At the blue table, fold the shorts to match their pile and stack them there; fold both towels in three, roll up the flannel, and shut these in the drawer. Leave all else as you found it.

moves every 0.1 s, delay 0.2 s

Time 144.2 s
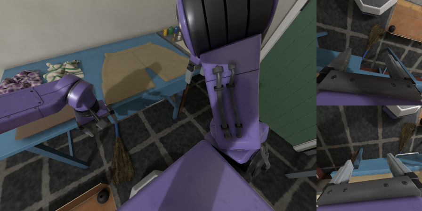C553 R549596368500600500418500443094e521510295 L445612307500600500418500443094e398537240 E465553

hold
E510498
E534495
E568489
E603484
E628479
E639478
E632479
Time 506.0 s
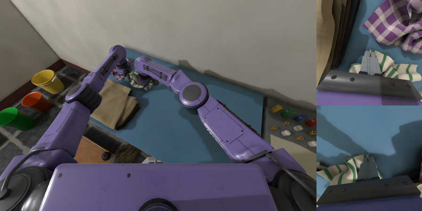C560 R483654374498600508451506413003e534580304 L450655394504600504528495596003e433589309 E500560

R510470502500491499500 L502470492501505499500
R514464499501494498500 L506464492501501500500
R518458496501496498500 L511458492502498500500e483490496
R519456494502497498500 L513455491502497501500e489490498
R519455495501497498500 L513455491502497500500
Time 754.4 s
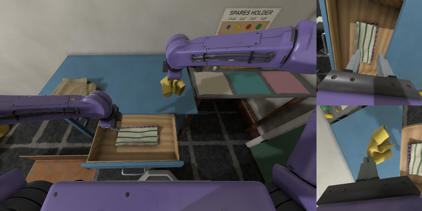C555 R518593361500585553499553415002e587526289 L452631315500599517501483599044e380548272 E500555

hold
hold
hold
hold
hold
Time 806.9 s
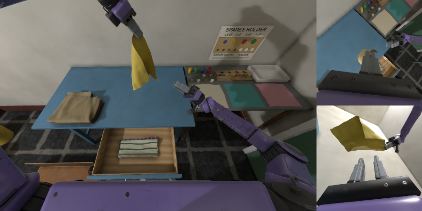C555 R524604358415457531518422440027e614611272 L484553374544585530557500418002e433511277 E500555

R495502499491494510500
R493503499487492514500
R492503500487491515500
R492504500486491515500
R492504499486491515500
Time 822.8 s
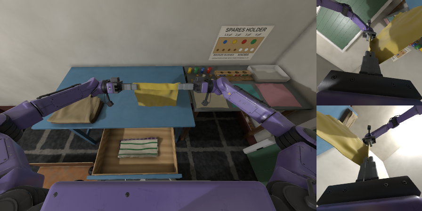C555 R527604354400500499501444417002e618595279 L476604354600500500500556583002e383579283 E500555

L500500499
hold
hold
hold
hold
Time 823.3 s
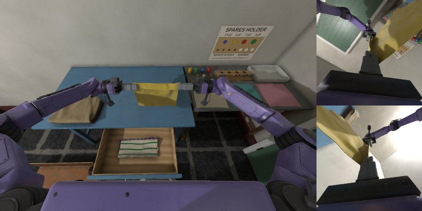C555 R527605354400500500500450414002e618595279 L476605353600500500500550587002e383579283 E500555

hold
R500500498509500500500 L500500499508500500500
R500500496517500500500 L500500497515500500500
R500500495523500500500e501507495 L500500496522500500500
R500499495524500500500 L500499495523500500500
R500499495524500500500 L500499496524500500500
R500499496524500500500 L500500496524500500500
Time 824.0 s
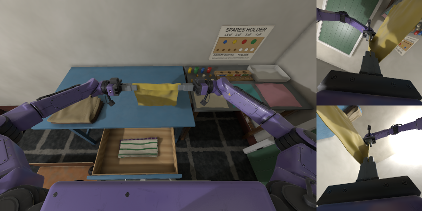C555 R527604353400500500500466406002e619596278 L476604353600500500500534594002e383580282 E500555

R500500496524500500500 L500500496524500500500
R501500496524500500500 L500500496524500500500
R500500496524500500500 L500500496524500500500
R500500495524500500500 L500499496524500500500
R500500495524500501500 L500500495523500501500
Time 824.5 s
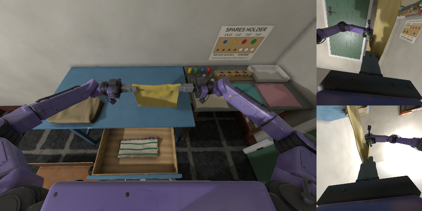C555 R527604351400500500500501400002e619598276 L476604351600500500500499600002e382581280 E500555

R500500496523500501500 L500500496524500501500
R500500496523500501500 L500500496524500500500
R500500496524500500500 L500500496524500500500
R500500496524500500500 L500500495524500500500
R500500496524500500500 L500500495524500500500
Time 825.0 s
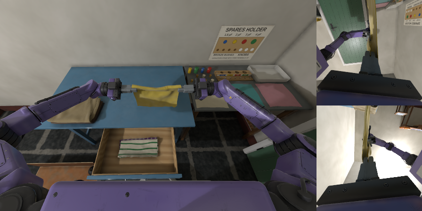C555 R527604349400500500500536407002e620600274 L476604349600500500500465594002e381582279 E500555

R500500495524500500500e503496498 L500500495524500500500e498507495
R500500495524500500500e504494498 L500499496523500500500
R500499496524500500500 L500500496523500500500
R500499496524500500500 L500500496524500500500
R500500496524499500500e502499498 L500500496524500500500
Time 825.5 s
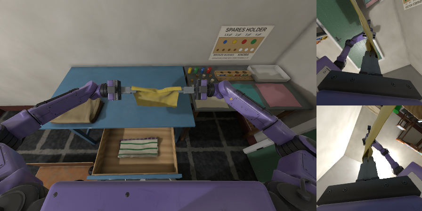C555 R527604347400500500500566425002e620600273 L477604347600500500500435576002e380585277 E500555

R501500496524500500500e503498497 L499499496524500500500
R500500496524500500500 L500500496524500500500
R500500495524500501500 L500500495524500500500
R500500495523499501500 L500500495524500500500
R500499496523499501500 L500500495524500501500
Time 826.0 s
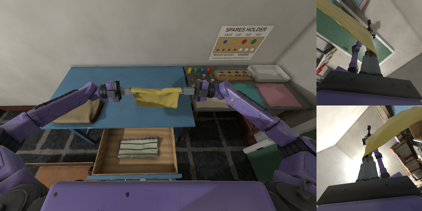C555 R527604346400501500501588453002e621599272 L476604346600500500500412548002e379586275 E500555

R500500496524500500500 L500500496524500500500
R500500496524500500500 L500499496524500500500
R500501495524500500500 L500500496523500500500e499509494
R500500495524500500500 L501500495524500500500e501521491
R500499495524500500500 L501500495524500500500e505535488
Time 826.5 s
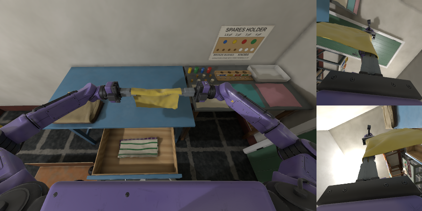C555 R527604344400500500500598483002e622601270 L476604344600500500500402518002e379587274 E500555

R500499496523500500500 L500500496523500500500e508541486
R500500498516500501500 L499500498516500500500e507531489
hold
hold
L500499500
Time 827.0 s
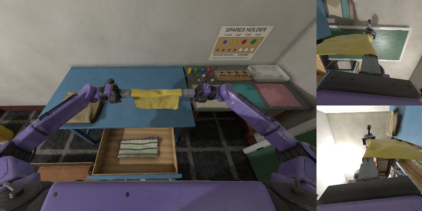C555 R527604342400500500500599517002e622603268 L477605342600500500500401484002e380599269 E500555

hold
hold
hold
hold
L500500499
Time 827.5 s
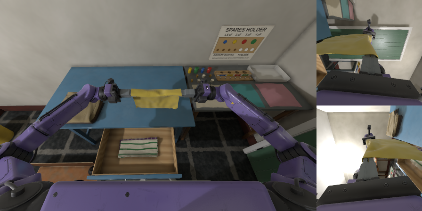C555 R527605342400500500500598518002e621604268 L476604342600500500500401483002e381600269 E500555

hold
hold
hold
hold
hold
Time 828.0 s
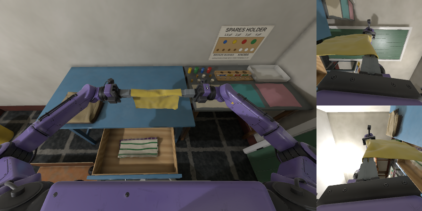C555 R527605342400500500500598518002e621603268 L476604342600500500500401483002e381600269 E500555

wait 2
R500503499e500504500 L500503500e500505500
R500509499e500510500 L500509500e500511500
R500518500e500519500 L500518500e500519500
R500525500e500525500 L500525500e500525499
R500532500e499529500 L500532500e501529499
R500532500e499529499 L500532500e501529499
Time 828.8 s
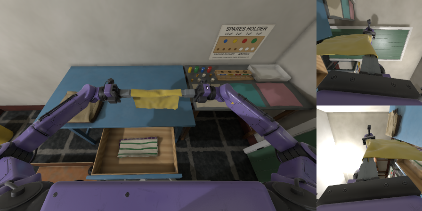C555 R527604342400500500500598518002e621603268 L476604342600500500500401483002e381601269 E500555

R500530500e499527500 L500530500e501527500
R500525500e500525500 L500525500e500525500
R500524500e500525500 L500524500e500525500
R500524500e500525500 L500524500e499525500
R500526500e500526500 L500526500e500526500
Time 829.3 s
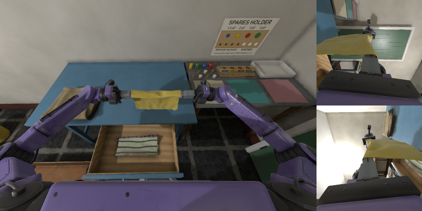C555 R527606342400500500500598518002e621604268 L476606342600500500500401483002e381601269 E500555

R500526500e500526500 L500525500e500526500
R500525500e500525500 L500525500e500526500
R500525500e500525500 L500524500e500525500
R500524500e500525500 L500524500e499524500
R500522500e501525500 L500522500e499524500
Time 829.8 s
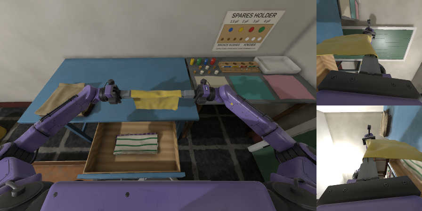C555 R527606342400500500500598518002e621604268 L476606342600500500500401483002e381601269 E500555

R500516500e501521500 L500517500e499521500
R500509500e501513500 Le499514500
Re501505500
hold
R500500499
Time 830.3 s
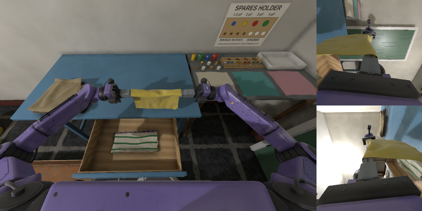C555 R527604342400500500500598518002e621604268 L476604342600500500500401483002e381601269 E500555

hold
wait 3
R500506500500500498500 L500506500500500501500
R500511501 L500512501500499502500
R501516502500500497500 L500516501501499503500
R501516503500500497500 L500517503501499503500e503506500
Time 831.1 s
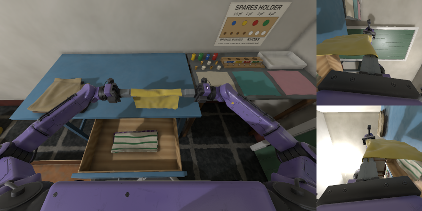C555 R527604342400500500500598518002e621603268 L476604342600500500500401483002e381601269 E500555

R501515506500500496500 L500515506501500504500e506507504
R500512511500500496500 L500513511500500504500
R500511515500500496500 L500511515500500504500
R499510516500500496500 L500510517500500504500
R500510516500500496500 L500510517500500504500
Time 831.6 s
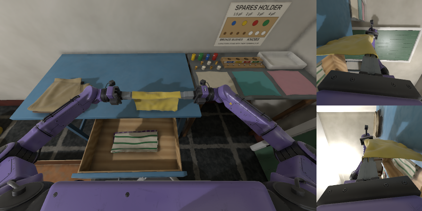C555 R527611344400505500505598517002e620604270 L476611344600505500505402482002e382603270 E500555

R500510516501500496500 L500510516500500504500
R500512515501501495500 L500512515500499505500
R500513515500501495500 L500513515500499505500
R500514515500501494500 L499515515500499506500
R500515515500500495500 L500514514500500505500
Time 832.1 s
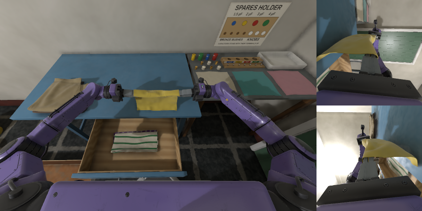C555 R527615351401511499510598518002e616605275 L477615351599510500510402482002e386604275 E500555

R500515515500500495500 L500515514500500506500
R500515514500500495500 L500515514500500505500
R500515514500500494500 L500514515500500506500
R500514514501500494500e489502511 L500515514500500505500
R499515514500500494500 L500514514500500506500
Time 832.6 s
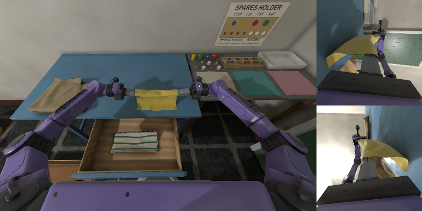C555 R527622357402518500518597517002e613605280 L477622357598518501518403483002e390604280 E500555

R499515514500500494500 L500516513500500506500
R499515513500500493500 L500515513500500507500
R499515513500500493500 L500515513500500507500
R500515512501501493500 L500515513500499507500
R500515512500501493500 L500515513500499507500
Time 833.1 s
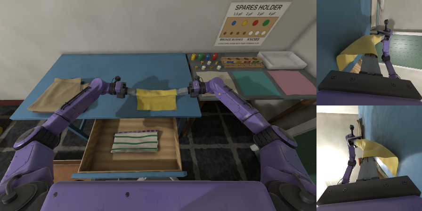C555 R527628363404526499526595517002e608605285 L477628363597526500526405483002e394604285 E500555

R500515513500501493500 L501515513500499507500
R500515513500500493500 L500515513500500507500
R499515512500500492500 L501515512500500508500
R499514512501500492500 L500513512500500508500
R499513511500500492500 L501513511500500508500
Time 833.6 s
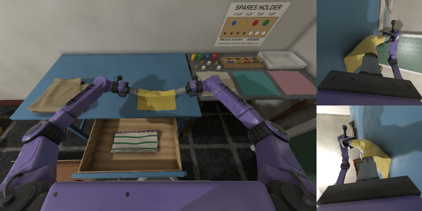C555 R527634369407536500535592517002e603604290 L477634369593535501535408483002e399603289 E500555

R499512511501500492500 L500512511501500508500
R499513511500500492500 L501514511500500508500
R499512511500500492500 L500512510500500508500
R499509507500500494500 L501509507
R500504504
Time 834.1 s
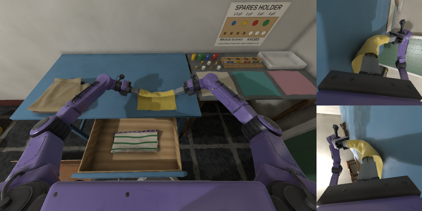C555 R526640374411546500545587518002e598602294 L477640374589546501545413483002e404601294 E500555

hold
hold
hold
R500500500500500500510
R500501500500500500505
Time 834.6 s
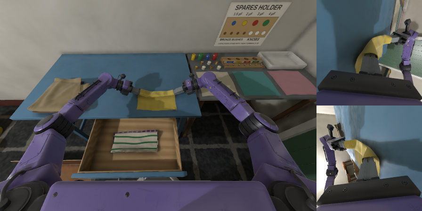C555 R526642376414551499550585518002e596601296 L477642375587550500549415483002e406600296 E500555

hold
hold
R500500499500500500506
hold
hold
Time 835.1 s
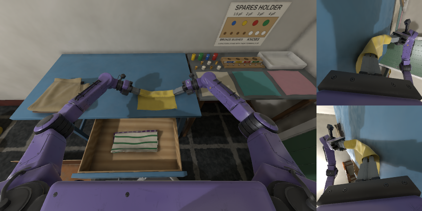C555 R526642376414551499550585518004e596601296 L477642375587550500549415483002e406600296 E500555

R501500500500500500497
hold
R501500500500500500506
R501500500
R504499500
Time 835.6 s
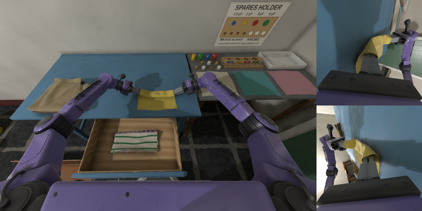C555 R526643375414551499550585518004e596601296 L477642375587550500549415483002e406600296 E500555

R506499500
R508498500
R508498500
R508498500
R507498500
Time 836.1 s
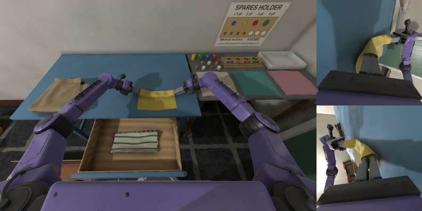C555 R528642375414551499550585518009e596600296 L477642375587550500549415483002e406600296 E500555

R507498500
R508498500
R508498500
R509498500
R508498500
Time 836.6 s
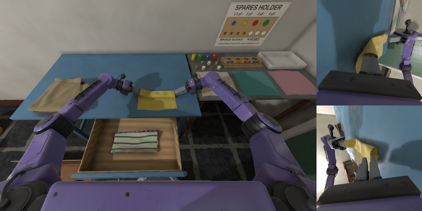C555 R531641376414551499550585518009e598600295 L477642375587550500549415483002e406600296 E500555

R508498500
R508498500e501503497
R507498500e501502498
R505499499
hold
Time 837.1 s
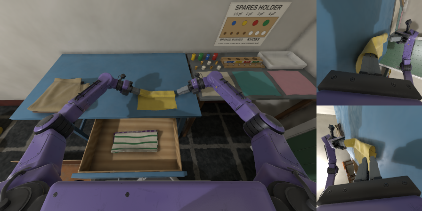C555 R535641376414551500550585518009e599599295 L477642375587550500549415483002e406600296 E500555

hold
hold
L500500500500500501510
L500500500500500500505
hold
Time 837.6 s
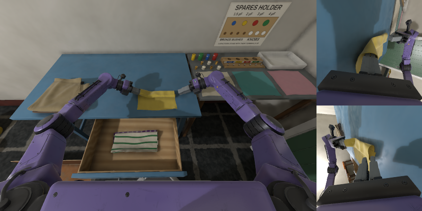C555 R536640375414551499550585518009e599600294 L477642375587550500549415483002e406600296 E500555

L500501500
L500501500500500500506
hold
hold
L500500500500500500497
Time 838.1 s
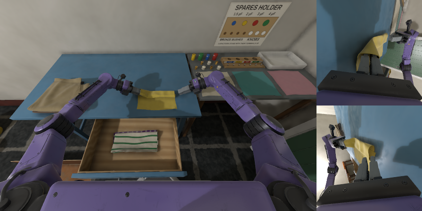C555 R536640375414551499550585518009e599600294 L477643375587550500549415483010e406600296 E500555

hold
L500500500500500500506
hold
hold
hold
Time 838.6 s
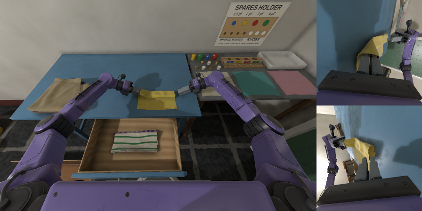C555 R536640375414551499550585518009e599600294 L477643375587550500549415483010e406600296 E500555

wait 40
L499499500
hold
hold
L498500500
L496499500
L494499500
L493498499
L493498499
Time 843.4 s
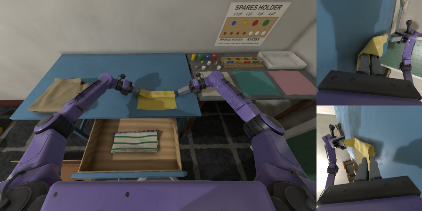C555 R536640375414551499550585518009e599600294 L477643376587550500549415483010e406600296 E500555

L492498499500500500497
L492498500e498502497
L491498500
L490498500500500500506
L490497500
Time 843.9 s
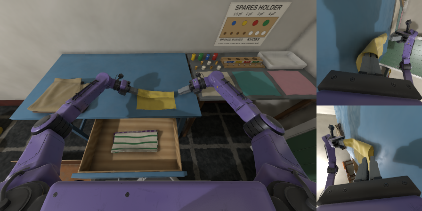C555 R536640375414551499550585518009e599600294 L473642375587550500549415483003e405600295 E500555

L489497500
L489497500
R500499500499501500504 L490497500499499501505
R498497501495504497500 L494496500496496504500
R495495501491508494504 L499494500491493507504
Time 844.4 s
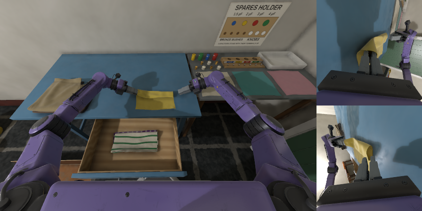C555 R536641375414551499550585518009e599600294 L469641375587550500549415483008e403600294 E500555

R493493501488510491500 L502493501488490509500
R493493500487511490504 L503492501486489510504
R493492501487511490500 L503492501486489510500
R493492501486512490505 L502492501486489510504
R493492501486512489500 L503492500486489510500
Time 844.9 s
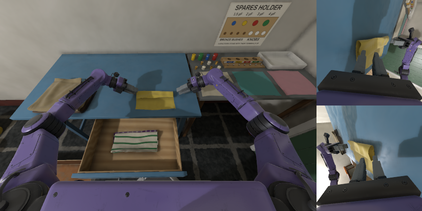C555 R534639376418558501558582502021e601597295 L468639376582558502558419498021e400596294 E500555

R493492501486511489504 L503492500486489511505
R493492500487511490500 L503492500486489511500
R493493500487511490504 L503493500487489510504
R492495500488514491500 L504495500488486509500e503489506
R492497501488516491504 L505498501489484509504
